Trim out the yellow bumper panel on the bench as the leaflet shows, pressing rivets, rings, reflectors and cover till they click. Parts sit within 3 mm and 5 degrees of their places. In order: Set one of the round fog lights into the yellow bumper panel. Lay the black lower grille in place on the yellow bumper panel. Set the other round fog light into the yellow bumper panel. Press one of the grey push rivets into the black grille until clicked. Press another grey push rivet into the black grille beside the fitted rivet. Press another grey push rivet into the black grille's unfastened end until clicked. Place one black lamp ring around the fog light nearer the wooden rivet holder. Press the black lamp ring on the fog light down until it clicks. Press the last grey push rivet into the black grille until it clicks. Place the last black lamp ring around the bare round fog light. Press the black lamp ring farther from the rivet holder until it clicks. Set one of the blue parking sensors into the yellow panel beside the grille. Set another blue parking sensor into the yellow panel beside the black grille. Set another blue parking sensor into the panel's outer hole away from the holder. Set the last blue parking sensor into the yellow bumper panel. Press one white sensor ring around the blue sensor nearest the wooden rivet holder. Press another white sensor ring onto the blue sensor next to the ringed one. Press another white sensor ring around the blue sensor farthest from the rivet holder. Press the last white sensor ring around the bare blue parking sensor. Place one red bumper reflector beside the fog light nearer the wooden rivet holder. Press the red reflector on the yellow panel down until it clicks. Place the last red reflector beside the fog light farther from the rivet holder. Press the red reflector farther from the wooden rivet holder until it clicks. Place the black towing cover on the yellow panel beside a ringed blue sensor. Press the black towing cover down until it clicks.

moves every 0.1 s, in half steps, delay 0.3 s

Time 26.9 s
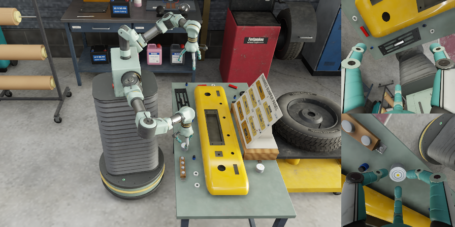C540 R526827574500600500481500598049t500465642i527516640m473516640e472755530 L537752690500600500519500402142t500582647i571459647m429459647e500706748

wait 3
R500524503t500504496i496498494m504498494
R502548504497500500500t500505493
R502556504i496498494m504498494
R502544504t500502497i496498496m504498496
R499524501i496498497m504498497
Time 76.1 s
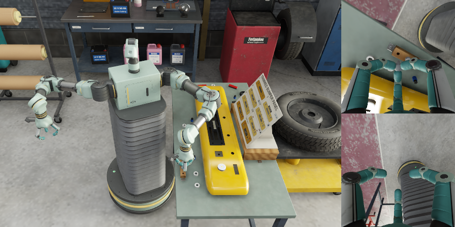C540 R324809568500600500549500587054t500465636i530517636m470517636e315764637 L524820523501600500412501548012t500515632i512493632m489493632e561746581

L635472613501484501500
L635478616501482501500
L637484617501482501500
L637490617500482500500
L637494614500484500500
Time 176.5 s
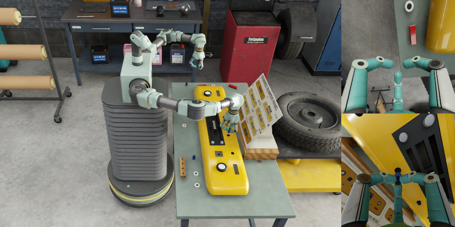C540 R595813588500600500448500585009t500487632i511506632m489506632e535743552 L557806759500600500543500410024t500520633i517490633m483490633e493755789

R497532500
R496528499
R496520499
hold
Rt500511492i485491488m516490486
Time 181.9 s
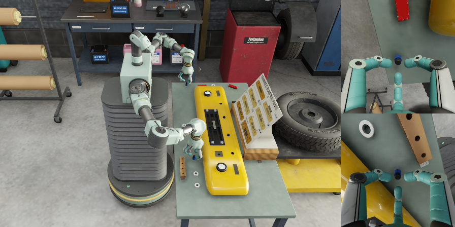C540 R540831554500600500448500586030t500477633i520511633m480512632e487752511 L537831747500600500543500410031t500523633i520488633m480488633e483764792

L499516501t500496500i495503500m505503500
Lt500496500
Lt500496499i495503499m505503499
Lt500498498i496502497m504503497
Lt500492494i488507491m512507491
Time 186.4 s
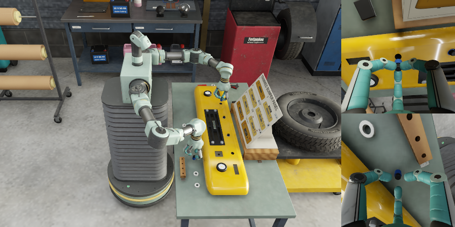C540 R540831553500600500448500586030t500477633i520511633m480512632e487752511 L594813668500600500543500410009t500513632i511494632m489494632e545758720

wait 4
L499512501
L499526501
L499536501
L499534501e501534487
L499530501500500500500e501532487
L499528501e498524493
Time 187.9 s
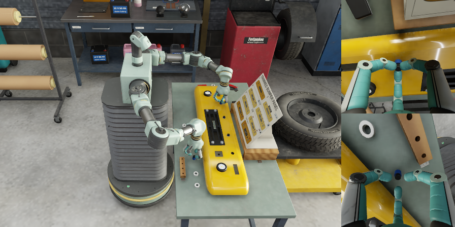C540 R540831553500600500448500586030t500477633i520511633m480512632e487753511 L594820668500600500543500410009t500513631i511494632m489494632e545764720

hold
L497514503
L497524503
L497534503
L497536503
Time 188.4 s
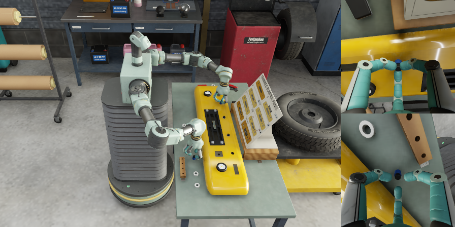C540 R540831553500600500448500586030t500477633i520511633m480512632e487752511 L594820668500600500543500410009t500513632i511494632m489494632e545764720

L497534503
L497524503
L497510503
L497502503
L497500503
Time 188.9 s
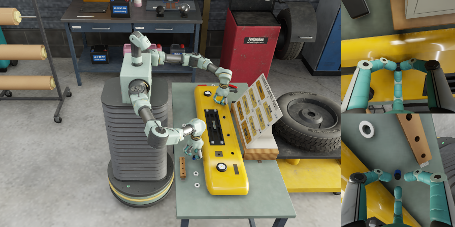C540 R540831553500600500448500586030t500477633i520511633m480512632e487752511 L594824668500600500543500410010t500513632i511494631m489494632e545766720

L497498503
hold
hold
L497496503t500489493i485509488m515509487
L497492503t500496497i494503496m506504496
L497476503t500501500i501500500m499500500
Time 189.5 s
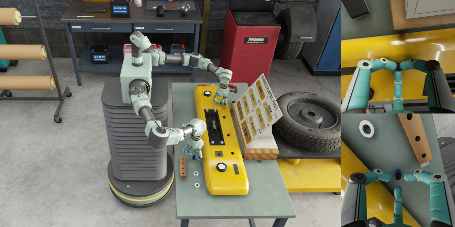C540 R540831553500600500448500586030t500477633i520511633m480512632e487752511 L594824668500600500543500410009t500513632i511494632m489494632e545766720

L496456504t500502500i502499500m498499500
L489426515t500503500i503498500m497498500
L477408528t500505500i505497500m495497500
L461414548
L447434563
L446464567
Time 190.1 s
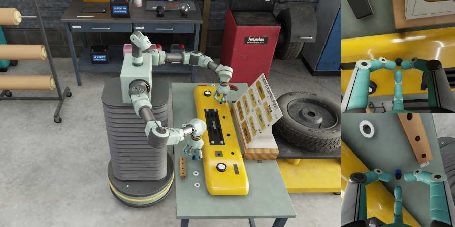C540 R540831553500600500448500586030t500477633i520511633m480512632e487752511 L593818669500600500543500410014t500516632i513493632m487493632e545763721

L454486559i501499501
L468498538
hold
Lm499499500
hold
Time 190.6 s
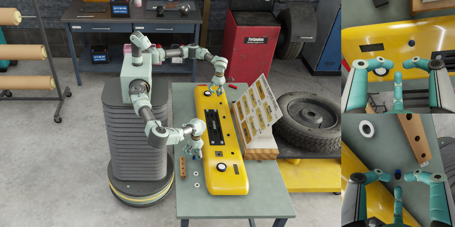C540 R540831554500600500448500586030t500477633i520511633m480512632e487752511 L585808679500600500543500410022t500519632i516490632m483491632e542756734

hold
hold
R499512504t500505500i496498500m503498500
R500526506499500499500t500506500m504498500
R502532504i495497500m504498500
R502524504t500504500i495497500m504498500
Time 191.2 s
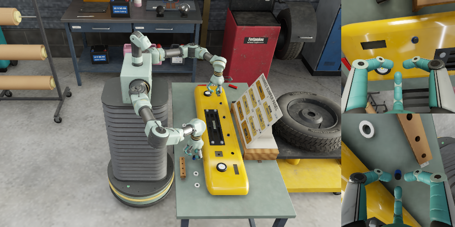C540 R540831553500600500448500586030t500477633i520511633m480512632e487752511 L583808681500600500543500410024t500519632i517490633m483490632e541757737

R500512503t500503500i495497500m504497500
Rt500503500i495497500m504497500
Rt500504500i495497500m504497500 L497496503
Rt500504500i495497500m504498500
Rt500500499i499500499m501500500
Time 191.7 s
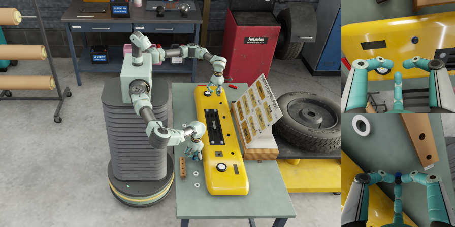C540 R540836554500600500448500586016t500484633i513507633m486508632e489753511 L584809681500600500543500410024t500519632i517490633m483490632e541757737

Rt500505496i491495493m508496494
Rt500511491i484491485m516491486 L499498501
Rt500516488i479488480m521488481
hold
Rt500514490i480489482m520489483
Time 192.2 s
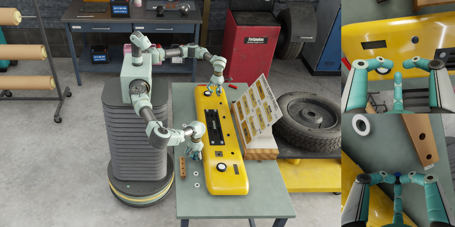C540 R540836554500600500448500586010t500486632i510506632m488507632e489754511 L583808681500600500543500410024t500519632i517490633m483490632e541756737

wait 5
R499496504
hold
hold
hold
hold
R497492500
R497486500
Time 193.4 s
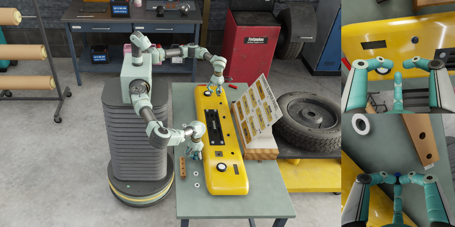C540 R540836554500600500448500586009t500487632i510505632m488506632e489754512 L584808681500600500543500410024t500519632i517490633m483490632e541756737

R499470501
R501452501
R511426502
R527406500
R557392498
R588388496e556448527
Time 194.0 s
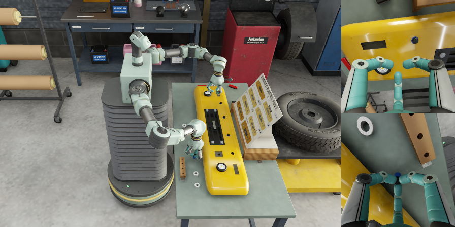C540 R541832554500600500448500586009t500487632i510505632m488506632e488753511 L584808681500600500543500410024t500519632i517490633m483490632e541756737

R616396495e583444543
R636410494
R650428494
R657444495
R661462493
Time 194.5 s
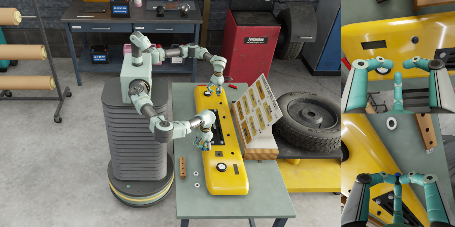C540 R554813553500600500448500586009t500487632i510505632m488506632e494745514 L584808681500600500543500410024t500519632i517490633m483490632e541756737

R658476493
R637498493
R609516494
R568534497
R534542499
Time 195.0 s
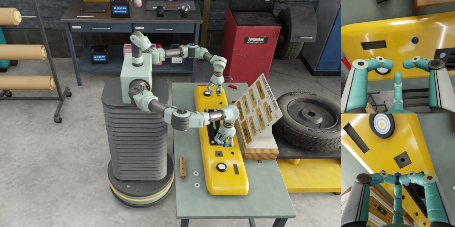C540 R584805552499600500448499585009t500487632i510505632m488506632e515739529 L584808681500600500543500410024t500519632i517490633m483490632e541757737

R511534500
R500520500
hold
hold
hold
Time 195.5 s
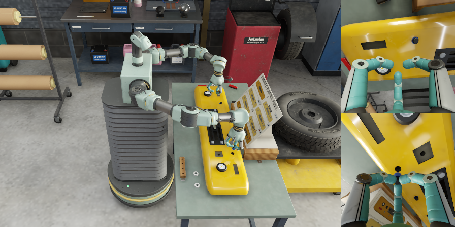C540 R596811551500600500448500585009t500487632i510505632m488506632e526743539 L584808681500600500543500410024t500519632i517490633m483490632e541756737

hold
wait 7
R494512503
R493528502
R493538502
R496538502
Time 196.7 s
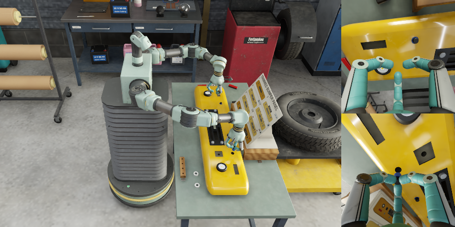C540 R596812551500600500448500586009t500487632i510505632m488506632e526744539 L584808681500600500543500410024t500519632i517490633m483490632e541756737

R497532503
R497528503
R497518503500500500500
hold
hold
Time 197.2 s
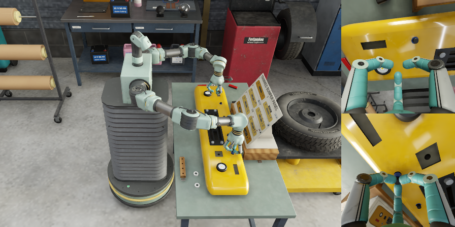C540 R596819551500600500448500586009t500487632i510505632m488506632e526747539 L584808681500600500543500410024t500519632i517490633m483490632e541756737

hold
R496512502
R496522502
R496530502
R496536502
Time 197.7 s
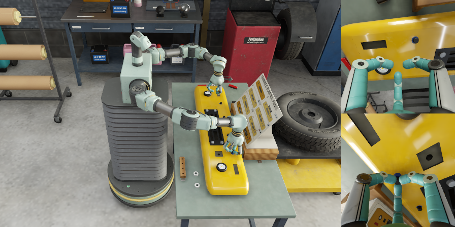C540 R596820551500600500448500586009t500487632i510506632m488506632e526748539 L583808681500600500543500410024t500519632i517490633m483490632e541756737

hold
hold
R496510502
R496502502
R496500502
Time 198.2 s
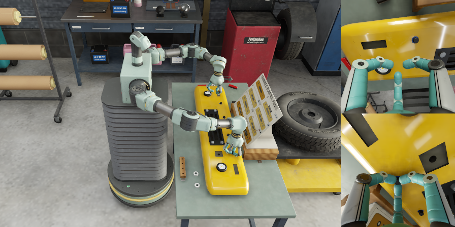C540 R596824551501600500448500586009t500487631i510506632m488507632e527751539 L583808681500600500543500410024t500519632i517490633m483490632e541757737

R496498502
hold
hold
R496498502
hold
hold
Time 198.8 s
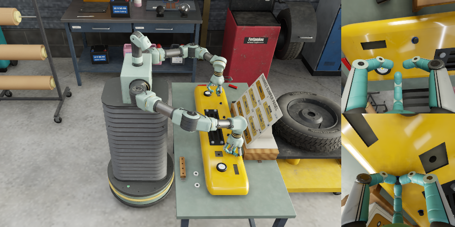C540 R596824551500600500448500586009t500487632i510506632m488506632e527750539 L584808681500600500543500410024t500519632i517490633m483490632e541757737

R496496502t500507496i489494492m511494492
R496492502t500500499i499500500m501500500
R496474502t500498500i501501500m499501500
R490454496t500497500i503502500m498501500
R466442475t500496500i503502500m497502500
R433442449t500492500i509505500m493504500
R397456419t500486501i514508500m488507500
R374470398
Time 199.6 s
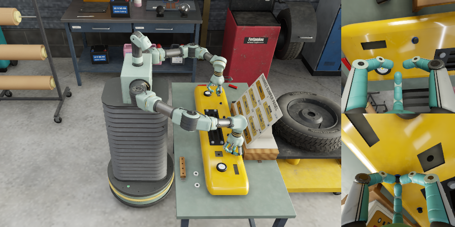C540 R595820551500600500448500586013t500485632i511507632m487507632e526749539 L584808681500600500543500410024t500519632i517490633m483490632e541756737

R359486387
R355498383
R354510385
R354520385
R358536386
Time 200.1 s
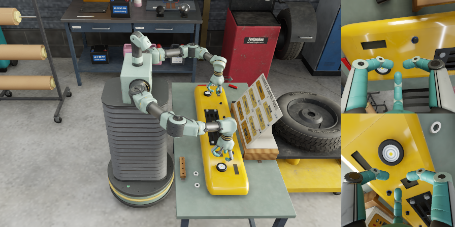C540 R576814534501600500448500586042t500470633i525514632m475514632e509744523 L583808681500600500543500410024t500519632i517490633m483490632e541756737

R364552391
R387574410
R414588434
R449588461
R472576483
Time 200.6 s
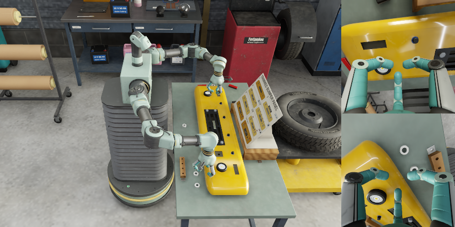C540 R550820512501600500448500586044t500470633i526515632m474514632e481750509 L583808681500600500543500410024t500519632i517490633m483490632e541757737

R488550495e513504501
Re513498501
hold
hold
hold
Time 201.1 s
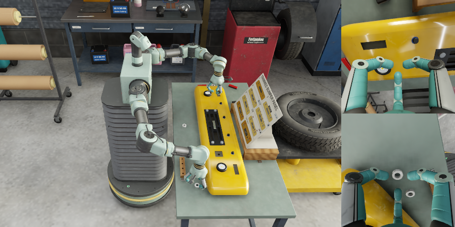C540 R541835505500600500448500586044t500470633i526515632m474514632e473755507 L584808681500600500543500410024t500519632i517490633m483490632e541757737

hold
hold
hold
R501496501
hold
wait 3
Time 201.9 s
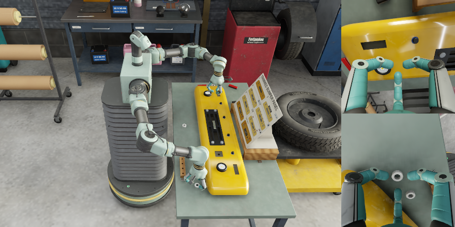C540 R541836505500600500448500586044t500470633i526515632m474514632e474754507 L584808681500600500543500410024t500519632i517490633m483490632e541756737

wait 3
R500514503t500502500i496498501m504498501
R502528504i496498501
R499534504t500502500i496498500
R499528504t500506500i495497500m505498500
Ri495497500m505497500
Ri495497500m505497500
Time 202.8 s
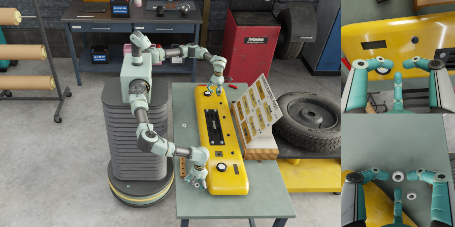C540 R542837505500600500448500586039t500471633i524514633m477513633e475755507 L584808681500600500543500410024t500519632i517490633m483490632e541756737

Rt500503500i495497500m505497500
Rt500503500i495497500m505497500
Rt500504500i497499500m501500500
Rt500503497i494497496m506497496
Rt500510493i485491488m515491488
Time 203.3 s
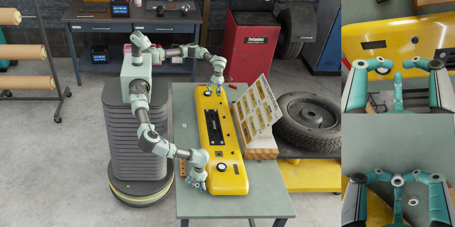C540 R542841505500600500448500586026t500477633i517510633m483510633e476755508 L584808681500600500543500410024t500519632i517490633m483490632e541756737

Rt500516488i477487479m523486479
Rt500517488i476486478m524486478
Rm523486479
hold
hold
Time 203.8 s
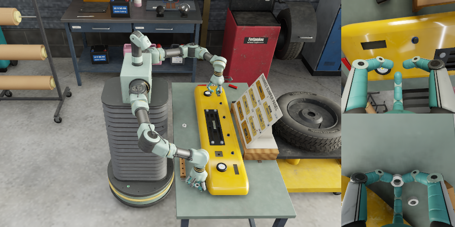C540 R542841505500600500448500586022t500479632i516509632m485509632e476755508 L584808681500600500543500410024t500519632i517490633m483490632e541756737

R499492501
R499484501
R496468507
R492450517
R496426543
R506406568
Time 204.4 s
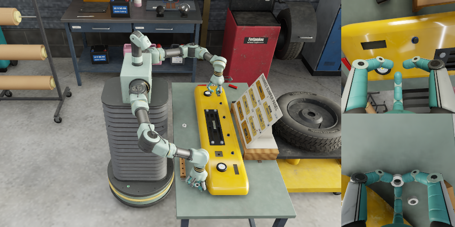C540 R542840505500600500448500586021t500479632i516509632m485509632e476755508 L584808681500600500543500410024t500519632i517490633m483490632e541756737

R532398595
R560400615e570462518
R588414626e609452532 Le500508494
R609430630
R623446626
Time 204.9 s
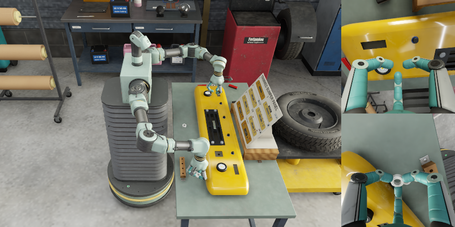C540 R544826515501600500448500586021t500479632i516509632m485509632e473753507 L583808681500600500543500410024t500519632i517490633m483490632e541756737

R633458622
R644470616
R649480604
R648490584i475488478
R637496561
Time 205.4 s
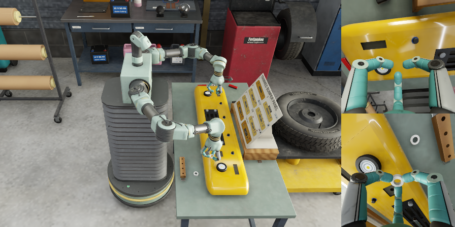C540 R565815538500600500448500586021t500479632i516509632m485509632e496745515 L584808681500600500543500410024t500519632i517490633m483490632e541757737

R610502531
R582504508
R548504495
hold
hold
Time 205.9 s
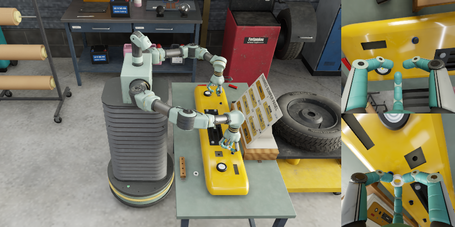C540 R591814552499600500448500586021t500480632i516509632m485509632e522743534 L584808681500600500543500410024t500519632i517490633m483490632e541757737

hold
hold
hold
hold
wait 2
R496496502
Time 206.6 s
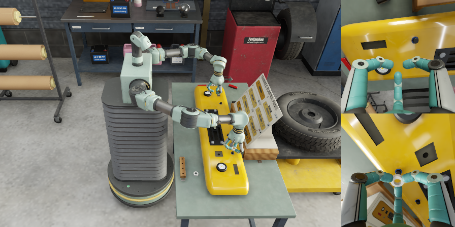C540 R596814551500600500448500586021t500480632i516509632m485509632e526745539 L584808681500600500543500410024t500519632i517490633m483490632e541757737

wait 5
R496512504
R495526506
R495536506
R496534504
R496530504
R497524503500500500500
hold
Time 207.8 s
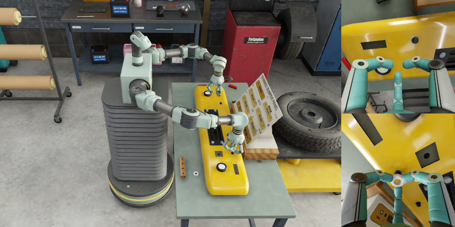C540 R596818551500600500448500585021t500480632i516509632m485509632e526747539 L584808681500600500543500410024t500519632i517490633m483490632e541757737

R497508503
hold
hold
hold
hold
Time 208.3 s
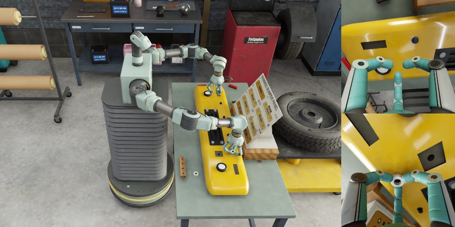C540 R596822551500600500448500586021t500480632i516509632m485509632e527749539 L583808681500600500543500410024t500519632i517490633m483490632e541757737

R496502502
R496510502
R496518502i474489478m522485479
R496522502
R496528502
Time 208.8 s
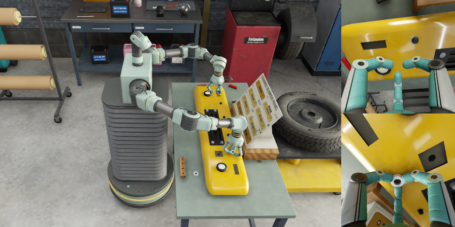C540 R596823551500600500448500586021t500480632i516509632m485509632e527750539 L584808681500600500543500410024t500519632i517490633m483490632e541757737

R496534502
Ri476487479m523486479
hold
R496516499
R496500499
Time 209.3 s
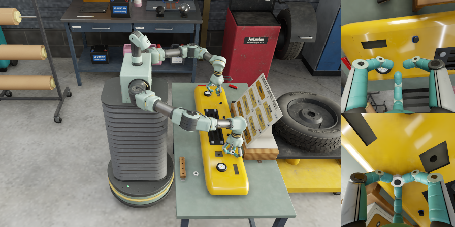C540 R596824552501600500448501586022t500479631i516508631m485509631e527751540 L583808681500600500543500410024t500519632i517490633m483490632e541757737

R496492499
R496488499
hold
R497488500
hold
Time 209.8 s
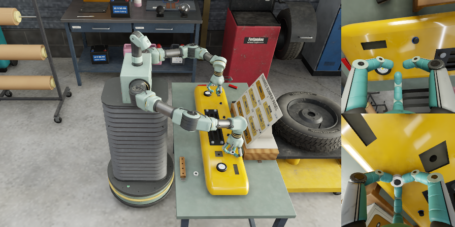C540 R596824552500600500449500586022t500479631i516508631m485509631e527751540 L584809681500600500543500410024t500519632i517490633m483490632e541757737

hold
hold
R496490502t500509495i486492491m513492491 L498492520500494500500t500509500i508496500m493496500
R496488502t500499500i499500500m501500500 L500490541500486500500t500511501i509495500m492495500
R496472502t500498500i501501500m499501500 L505488575500476500500
R493456499t500497500i502501500m498501500 L507492604500466500500t500504500
